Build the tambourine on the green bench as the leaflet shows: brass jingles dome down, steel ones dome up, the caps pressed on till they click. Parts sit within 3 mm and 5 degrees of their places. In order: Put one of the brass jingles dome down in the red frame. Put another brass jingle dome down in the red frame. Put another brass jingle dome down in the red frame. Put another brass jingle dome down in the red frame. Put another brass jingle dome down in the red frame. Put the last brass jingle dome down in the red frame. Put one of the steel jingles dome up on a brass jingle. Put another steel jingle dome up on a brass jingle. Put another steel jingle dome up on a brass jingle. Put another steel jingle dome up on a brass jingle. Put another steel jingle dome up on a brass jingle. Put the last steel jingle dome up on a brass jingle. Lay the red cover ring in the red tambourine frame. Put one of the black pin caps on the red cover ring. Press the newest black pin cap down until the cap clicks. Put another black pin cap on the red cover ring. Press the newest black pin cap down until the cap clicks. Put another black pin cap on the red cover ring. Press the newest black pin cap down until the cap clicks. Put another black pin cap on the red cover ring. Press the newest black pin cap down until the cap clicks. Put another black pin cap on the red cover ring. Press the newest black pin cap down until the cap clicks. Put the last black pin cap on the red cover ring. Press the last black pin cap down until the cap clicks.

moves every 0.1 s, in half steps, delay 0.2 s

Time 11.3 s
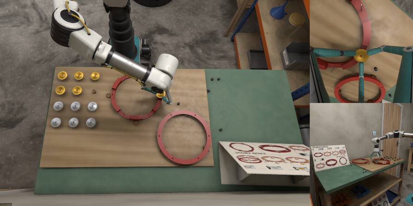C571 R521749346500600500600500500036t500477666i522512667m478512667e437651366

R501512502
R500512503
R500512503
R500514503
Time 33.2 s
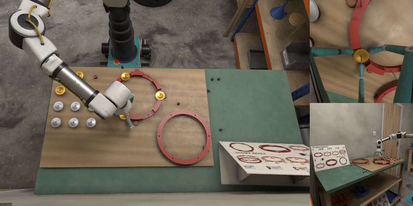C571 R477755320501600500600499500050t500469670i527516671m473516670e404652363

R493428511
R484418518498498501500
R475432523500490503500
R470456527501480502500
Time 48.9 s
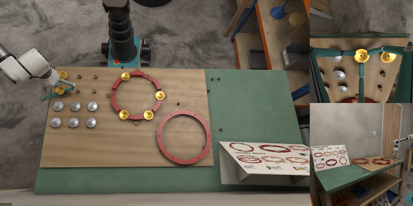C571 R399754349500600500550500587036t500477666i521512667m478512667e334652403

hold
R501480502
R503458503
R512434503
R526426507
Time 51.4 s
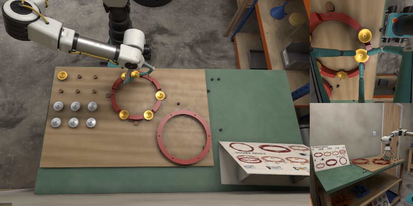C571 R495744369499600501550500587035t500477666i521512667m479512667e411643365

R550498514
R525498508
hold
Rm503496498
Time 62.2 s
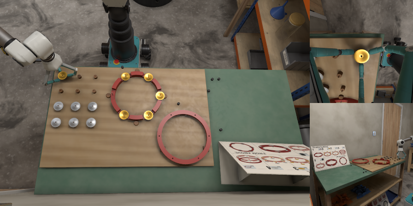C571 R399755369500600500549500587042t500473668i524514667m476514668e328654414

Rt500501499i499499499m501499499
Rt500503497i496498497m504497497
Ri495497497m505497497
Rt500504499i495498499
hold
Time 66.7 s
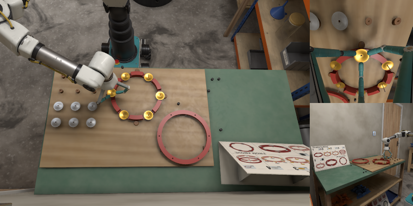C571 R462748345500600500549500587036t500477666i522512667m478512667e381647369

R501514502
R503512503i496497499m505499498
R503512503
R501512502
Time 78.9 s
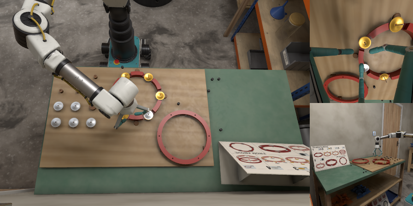C571 R478741316500600500549500587049t500469670i527516670m473516670e404650364

R373504482
R373512482
R379528484
R388540485e427524520
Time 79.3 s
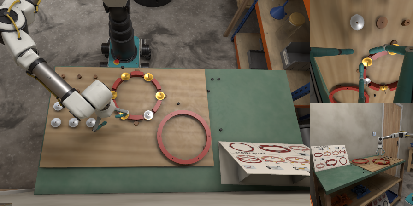C571 R457742312500600500549500587049t500469670i527516670m473516670e388650366

R412542489e446524515
R437534492500500500500e465518510
R466522496
hold
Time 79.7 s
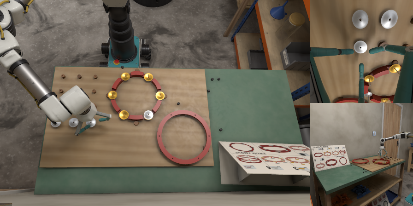C571 R442748310500600500549500587049t500469670i527516670m473516670e379653369

hold
hold
hold
hold
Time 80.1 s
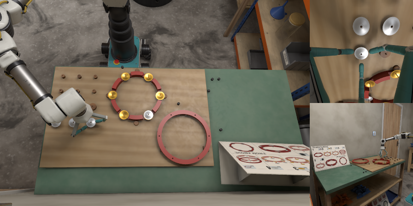C571 R439750310500600500549500587049t500469670i527516670m473516670e376654370

hold
R503508503
R503520503
R503528503
R503528500
R503518500
hold
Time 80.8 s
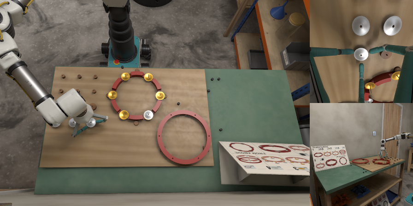C571 R439753310500600500549500587049t500469670i527516670m473516670e377656369

hold
Rt500502498i498499498m502499498
Rt500505498i496498498m504497498
Ri496498498
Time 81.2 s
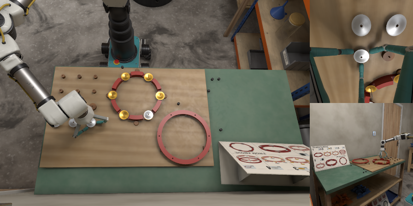C571 R439755310500600500549500587048t500470669i527515670m473516670e377657369

Rt500504499i497498499m503498499
Ri495497499m505497499
Ri498499499m502499499
Rt500504498i496498498m504498498
Rt500505497i495497497m505498497
Rt500504498
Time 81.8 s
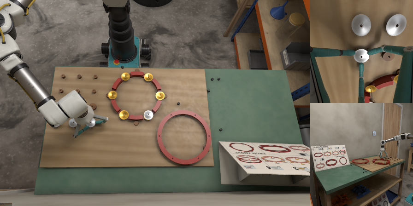C571 R439755310500600500549500587039t500474668i523513668m477513668e377657369

hold
Rm504498499
hold
Rt500503500i495497499m505497499
hold
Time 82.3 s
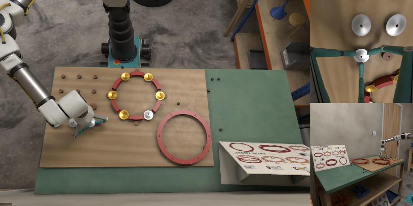C571 R439755310500600500549500587035t500477666i522512667m479512667e377657369

Rt500504499i494497498m505497498
R501490502
R501472502
R504450505
R508428509
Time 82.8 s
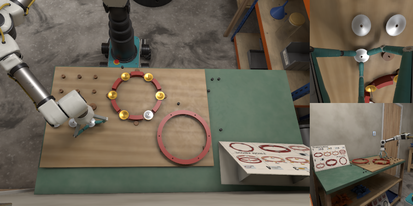C571 R439755310500600500549500587034t500478666i521512667m479512667e377657369

R520428522
R541442539
R566464560
R587480576
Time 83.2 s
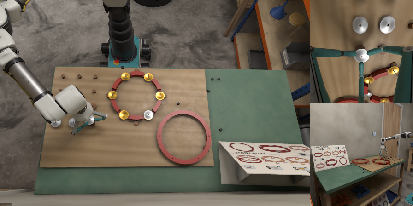C571 R442744312500600500549500587034t500478666i521512667m479512667e376651370

R596490587e535484490
R602496592e544482488
R602498595503502500500
R602498595
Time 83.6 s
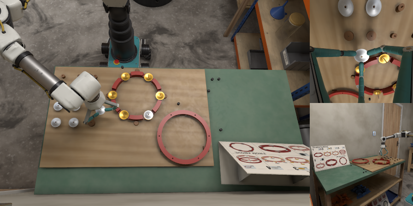C571 R456741325500600500549500587034t500478666i521512667m479512667e381647369

R603498594
R603496594
R602498595
R602498595
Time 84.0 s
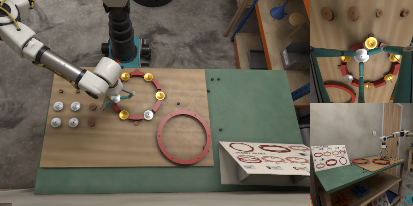C571 R470742338500600501550500587034t500478666i521512667m479512667e388645367

R602500595
R602500595
R601506594
R599512592e594498499
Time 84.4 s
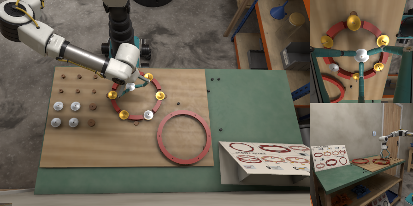C571 R489742355500600501550500587034t500478666i521512667m479512667e405644365

R588518581
R570518565
R545514543499500498500
R524508524
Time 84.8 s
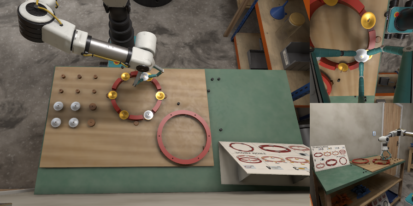C571 R503744368499600501550500587034t500478666i521512667m479512667e419643365

hold
hold
hold
hold
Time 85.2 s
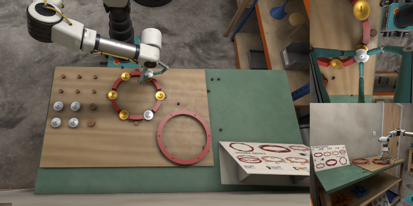C571 R506745370500600500550500587034t500478666i521512667m479512667e422644365

hold
R501498502
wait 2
R501500502
R501504502
R501510502
R500512503
R500514503
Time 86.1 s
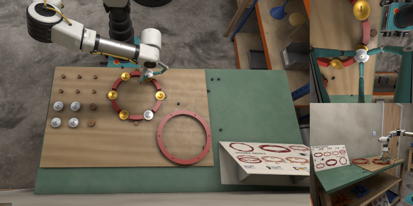C571 R506746370500600500550499587034t500478666i521512667m479512667e422644365

R500512503
R501514502
R503512500
R503514500
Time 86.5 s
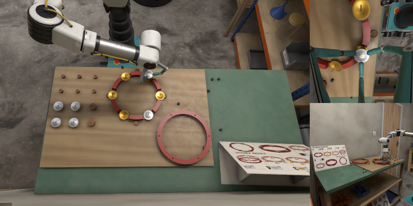C571 R506748371500600500550499587034t500478666i521512667m479512667e422645365

R501512502
R501514502
R501514502
R503514503
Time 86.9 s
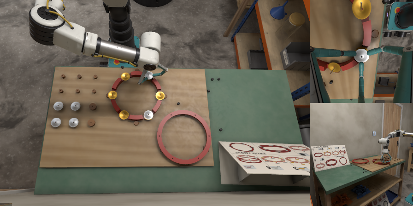C571 R506751370500600500550500587034t500478666i521512667m479512667e423647364

R503514503
R501512502
R501512502
R501510502t500503499i495497498
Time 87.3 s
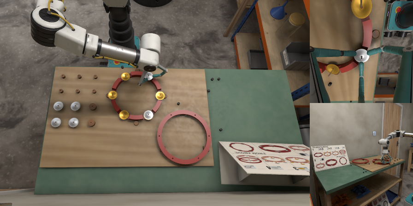C571 R506753371500600500550499587034t500478666i521512667m479512667e423648364

Rt500498501i499500500m500500501
Rt500493504i504503503m495503503
Rt500491504i506504503m494504503
Rt500492503i507504503m493504503
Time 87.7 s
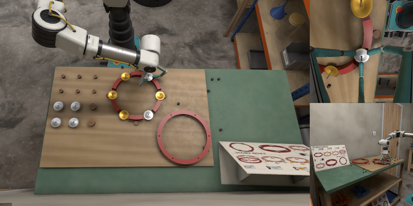C571 R506755371500600500550500587036t500476667i521512668m479512668e423649364

Rt500497501m497502501
Ri501500500
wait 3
R501478502
R498458501
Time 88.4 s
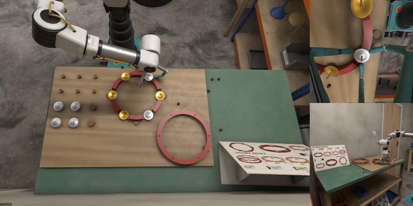C571 R506755370500600500550500587050t500468671i528516670m473516671e423649364

R489430496
R473418488
R443432474
R413458459
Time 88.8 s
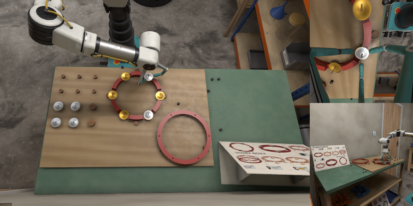C571 R505746370501600500550500587050t500468671i528516670m473516671e420644365

R389482451
R378492444
R374496442
R374498442
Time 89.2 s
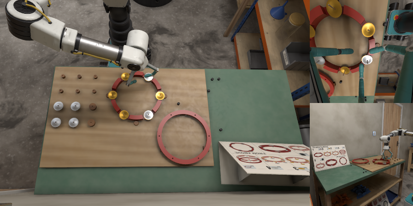C571 R491741364501600500550499587050t500468671i528516670m473516671e408641365

R376498441e389502525
R374498442
R376498441
R374498442
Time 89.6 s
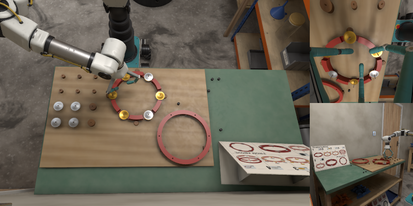C571 R468741353501600500550499587050t500468671i528516670m473516671e384642369

R376498441
R374500442
R375504444500498503500
R375510444e426514542
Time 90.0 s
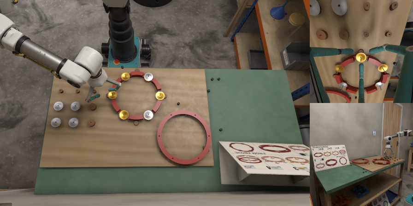C571 R447741343501600500550499587050t500468671i528516670m473516671e368644376

R382524446
R392538448498500501500
R412544460
R435538470
